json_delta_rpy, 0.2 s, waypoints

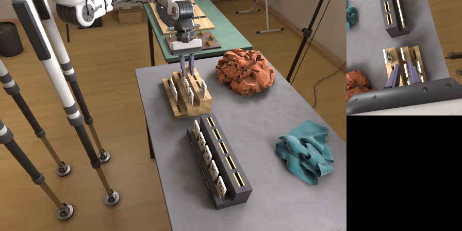R 583 -238 159, -5 -45 -89, -99 11 0, 22. Base. Camera 270 -933 710, 24 65 -72, 94 -34 0

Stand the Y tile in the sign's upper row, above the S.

{"arm": {"position": {"x": 3.3, "y": 13.0, "z": -19.0}}, "base": {"forward": -0.2, "left": -0.1, "turn_left": 0.0}}
